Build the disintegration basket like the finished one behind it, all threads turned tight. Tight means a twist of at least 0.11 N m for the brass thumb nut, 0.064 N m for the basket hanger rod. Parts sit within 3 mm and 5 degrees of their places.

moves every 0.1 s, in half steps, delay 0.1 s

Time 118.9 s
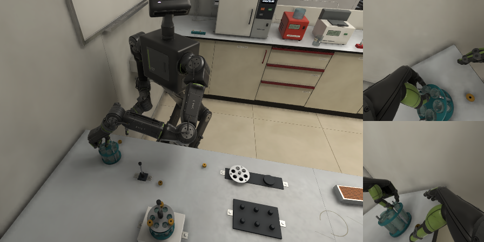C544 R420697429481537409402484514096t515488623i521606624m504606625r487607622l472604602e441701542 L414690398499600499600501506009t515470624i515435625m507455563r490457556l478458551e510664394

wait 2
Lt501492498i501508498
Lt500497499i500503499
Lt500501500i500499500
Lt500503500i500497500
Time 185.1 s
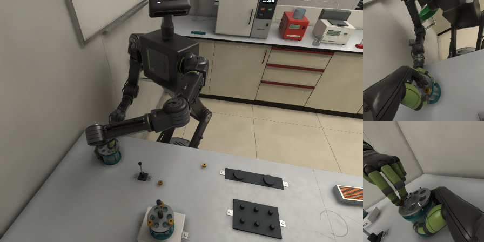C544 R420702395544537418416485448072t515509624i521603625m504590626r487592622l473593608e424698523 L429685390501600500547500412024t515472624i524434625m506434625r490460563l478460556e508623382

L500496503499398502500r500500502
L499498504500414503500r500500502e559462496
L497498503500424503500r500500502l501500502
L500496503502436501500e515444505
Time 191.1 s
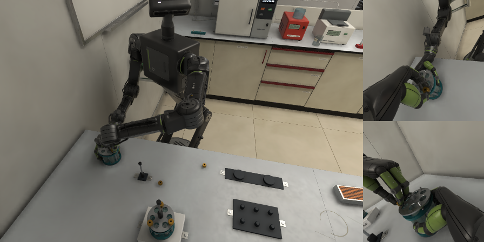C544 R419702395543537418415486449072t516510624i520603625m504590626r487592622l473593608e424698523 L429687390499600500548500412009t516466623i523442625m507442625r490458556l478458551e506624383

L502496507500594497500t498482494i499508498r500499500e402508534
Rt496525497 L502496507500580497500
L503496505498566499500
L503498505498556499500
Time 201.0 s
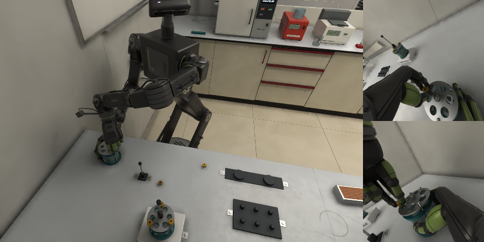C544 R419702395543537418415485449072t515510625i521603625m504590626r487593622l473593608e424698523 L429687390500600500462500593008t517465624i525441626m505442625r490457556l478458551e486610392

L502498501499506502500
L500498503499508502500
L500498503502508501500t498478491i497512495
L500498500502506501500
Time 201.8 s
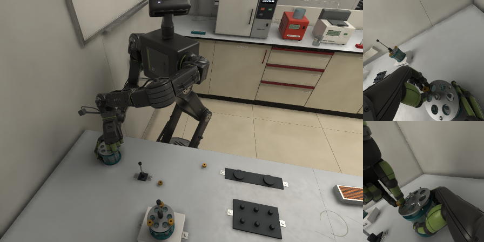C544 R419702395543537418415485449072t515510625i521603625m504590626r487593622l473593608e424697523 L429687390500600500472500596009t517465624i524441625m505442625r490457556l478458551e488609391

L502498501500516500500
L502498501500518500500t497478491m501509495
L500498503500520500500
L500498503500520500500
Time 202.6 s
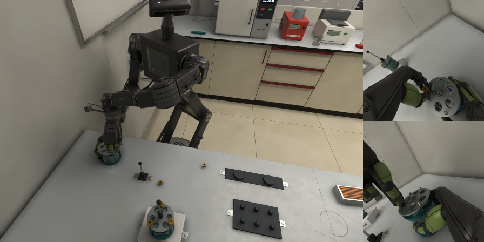C544 R419702395543537418415486449072t515510625i521603625m504590626r487593622l473593608e425697523 L429687390500600500487500599009t516465624i525441625m506441625r490457556l478458551e491608390

Rt497525497
hold
hold
L499498502500504500500
Rt498526497 L497498503499508502500
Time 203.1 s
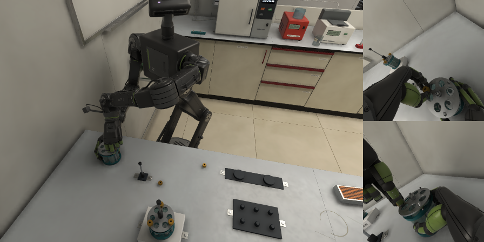C544 R419702395543537418415486449072t515510625i521603625m504590626r487593622l473593608e425698523 L429687390501600500487500599009t516465624i525441625m506441625r490457556l478458551e491608390

L499498502499512502500t496478491
R502498501500500500500 L502498501500498500500
hold
hold
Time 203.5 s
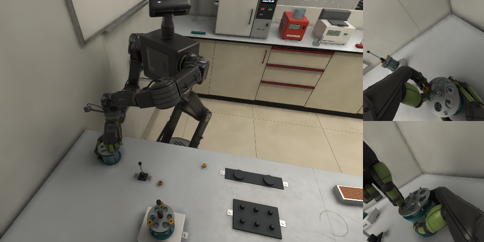C544 R419702395543537418415487450072t515510625i521603625m504590626r487593622l473593608e425698523 L429687390501600500489500599009t515465624i525441625m506441625r490457556l478458551e491608389

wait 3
Lt498486495i498508497m500507497
Lt499497499i499502499m500502499
Lt500502500i500498500m500498500
Lt500503500i500496500m500496500
Rt499526497 Lt500505500i500493500m500494500r500500501l500500501
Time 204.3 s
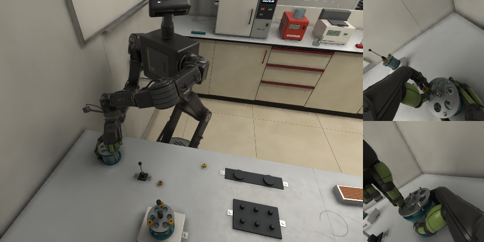C544 R419702395543537418415487449072t515510625i521603625m504590626r487593622l473593608e425698523 L429687390501600500488500599012t516467624i525439625m506440625r490457556l478458551e491608389

Lt499506500i499493500m500493500r500502504l501502503
Lt500504500i499496500m500496500r500501503l500501503
Li499499500r500502506l501502505
Li500501500r500500504
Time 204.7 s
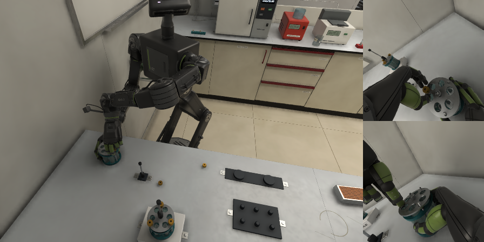C544 R419702395543537418415487449072t515510625i521603625m504590626r487593622l473593608e425698523 L429687390501600500489500599025t515473624i524433625m506433625r490459559l478459554e491608389

Lr500500504l500500503
Lr500500502l500500502
Lr500500502
Lr500500502
Lr500500502l501500501
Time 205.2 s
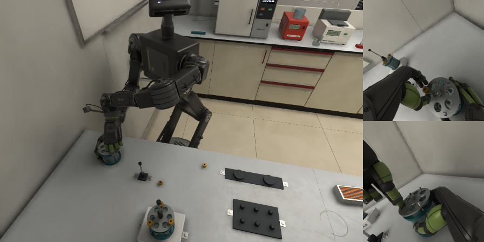C544 R419702395543537418415487449072t515510625i521603625m504590626r487593622l473593608e425698523 L429687390500600500489500599024t515473624i524434625m506433625r490459566l479460559e491608389

hold
Rt500526497 Lr500501501
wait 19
Rt500526497
hold
hold
Ri501489503 L500484503t500503501i500497500m500497501
L500468503
Rt501526497 L502454501
L507450498500504500500t500501500
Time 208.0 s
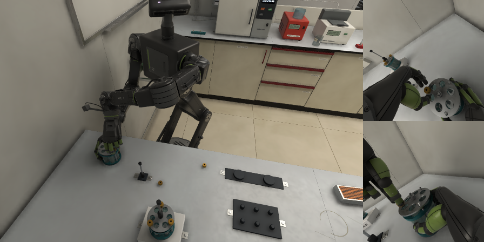C544 R419702395543537418415487449072t515510625i521603625m504590626r487593622l473593608e425698523 L429682391500600500489500599029t515475625i524431625m506431626r490460566l479460559e492605389

L530458484500516500500e549470487
L559470469500532500500e590474475
L585482454500544500500e630486470
L601492447500554500500e660502475
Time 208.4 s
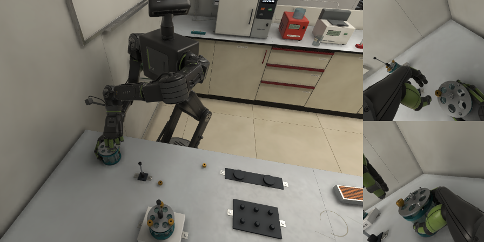C544 R419702395543537418415487449072t515510625i521603625m504590626r487593622l473593608e425698523 L438675385500600500506500600030t515476625i524431625m506430626r490460566l479460559e511600385

L605494443500558500500e679514489
L607496444500558500500e685528510
L607496444500558500500e684554530
Rt500526497 L607496444500558500500e669568549
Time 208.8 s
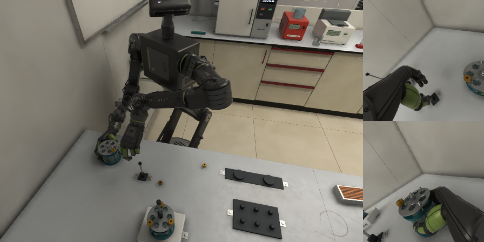C544 R419702395543537418415487449072t515510625i521603625m504590626r487593622l473593608e425697523 L460674373500600500547500588030t515476625i524431625m506430626r490460566l479460559e551607386

L603506446498554499500
L589520453498548499500
L560540467498534499500
L530556484498520499500
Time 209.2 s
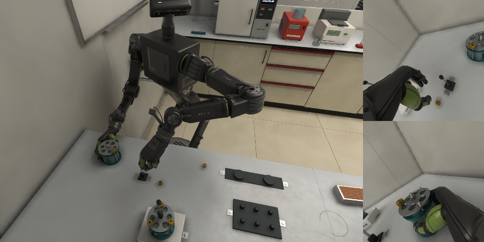C544 R420702395543537418415487449072t515510625i521603625m504590626r487593622l473593608e424698523 L481677362500600500576500564030t515476625i524431625m506430626r490460566l479460559e573618397

L512558495
L504554501500502500500
L500550503
L500546503
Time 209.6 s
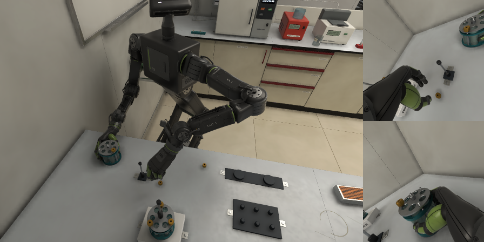C544 R420702395543537418415487449072t515510625i521603625m504590626r487593622l473593608e424698523 L483690360500600501580500559030t515476625i524431625m506430626r490460566l479460559e572620396

L500540503
Re501498498 L497530503e492510493
L497514503
hold
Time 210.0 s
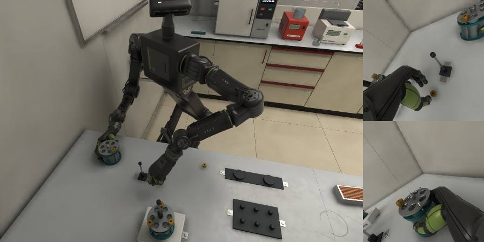C544 R420702395543537418415487449072t515510625i521603625m504590626r487593622l473593608e424697523 L483698360500600501580500559030t515476625i524431625m506430626r490460566l479460559e571621394

hold
hold
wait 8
L499500504
L500504506
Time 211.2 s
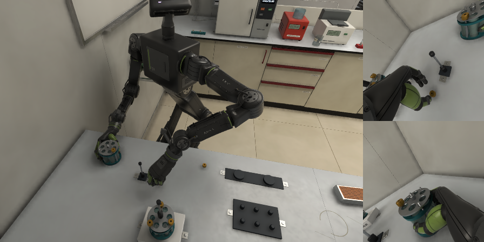C544 R420702395543537418415487449072t515510625i521603625m504590626r487593622l473593608e424697523 L483699360500600500580500560030t515476625i524431625m506430626r490460566l479460559e570621394

L500508506
L502510504
L502508504
L502508507498498499500
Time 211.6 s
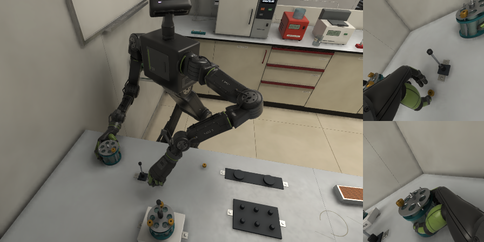C544 R420702395543537418415487449072t515510625i521603625m504590626r487593622l473593608e424697523 L484701361500600500580500560030t515476625i524431625m506430626r490460566l479460559e570622394

L500508506
L499508504
L500508503
L500510503
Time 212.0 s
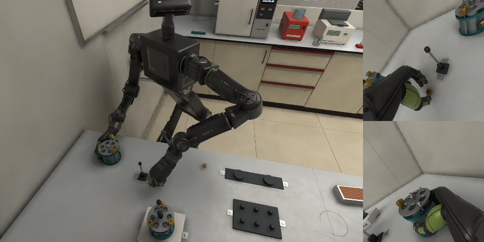C544 R420702395543537418415487449072t515510625i521603625m504590626r487593622l473593608e424697523 L484703361500600500580500560030t515476625i524431625m506430626r490460566l479460559e569622394

L500510503
L500508503
L500508503
L500508503
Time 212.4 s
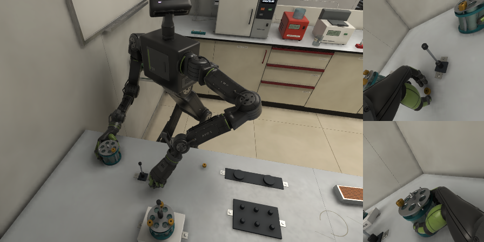C544 R420702395543537418415487449072t515510625i521603625m504590626r487593622l473593608e424697523 L484706361500600500580500560030t515476625i524431625m506430626r490460566l479460559e569623393

L500506503
L500502503
hold
hold
hold
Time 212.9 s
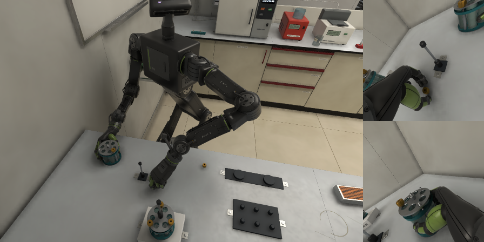C544 R420702395543537418415487449072t515510625i521603625m504590626r487593622l473593608e424697523 L484707361500600500580500560030t515476625i524431625m506430626r490460566l479460559e568623393

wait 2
Lt500489500i500511500m500511500
Lt500496499i500502500m500502499
Lt500496500i500503500m500504500
Lt500495500i500505500m500505500
Lt500497500i500505500m500505500
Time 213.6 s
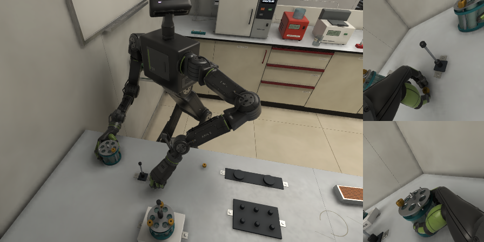C544 R420702395543537418415487449072t515510625i521603625m504590626r487593622l473593608e424697523 L484707361500600500580500560018t515470625i524436626m506436626r490460566l479460559e568623393

Lt500495500i499506500m500505500
Lt500496499i499502499m500502499
Lt501492498i499503499m500504498r500500497l500500498
Lt501490496i499503498m500505497
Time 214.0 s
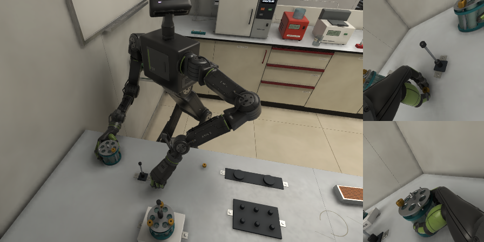C544 R420702395543537418415487449072t515510625i521603625m504590626r487593622l473593608e424697523 L484707361500600500580500560012t515467625i524441625m506439626r490460566l479460559e568623393

Lr500500497l501500497
L500490503t500490497i499505499m499506498r500500497
L500470503r500500497l501499498
L499450502t500491498r500500497l500500498
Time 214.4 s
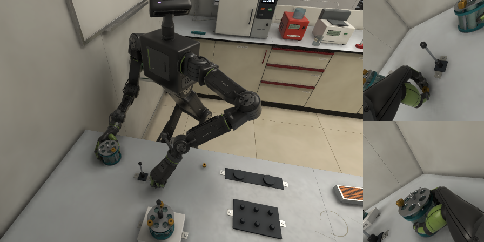C544 R420702395543537418415487449072t515510625i521603625m504590626r487593622l473593608e424697523 L484705361500600500580500560011t515466624i523441625m506440626r490460562l479460556e569623394

L499432504
L499414504r500499497l500500498
L497398503500498500500
L485396508500488500500t501489497i500505498m500506497r500499497l500499498
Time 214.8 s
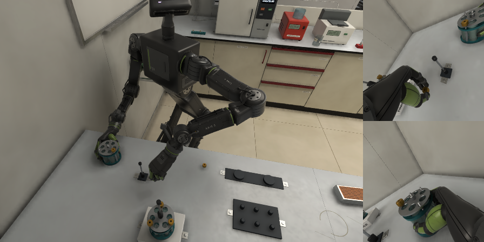C544 R420702395543537418415487449072t515510625i521603625m504590626r487593622l473593608e424697523 L484687361500600500579500561011t515466624i523441626m506440626r490459559l479460553e574621397

L462406520502472501500t501487496i499506498m500507497r500499498l500499498
L438432528500456500500t501486496m500508497e441462462
L423468534500444500500i499506498r500499499l500499499e404458446
L419492536500440500500m500507497r499499499e381462445
